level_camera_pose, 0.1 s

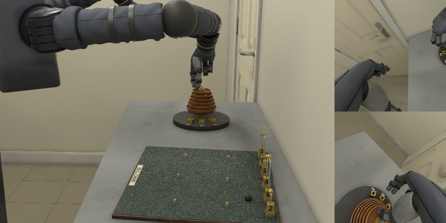R 104 371 1562, 2 99 -14, -14 14 98, 41, tips 23 21 124, 23 77 125, 6 77 125, -10 40 66, -21 39 59. L -87 243 1726, 0 100 0, -88 0 -47, 96, tips 15 12 123, 21 -106 124, 4 -106 125, -13 -107 122, -28 -104 102. Base. Camera 491, 0 29 96, 100 0 0
R526593640502599486486514598041t500500500i500500500m500500500r500500500l500500500 L478561682500600500412500453096t500500500i500500500m500500500r500500500l500500500 B500500500

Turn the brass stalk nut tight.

R528593639503599486477514596041t488500500l500500499 L479561682500600500412500453096
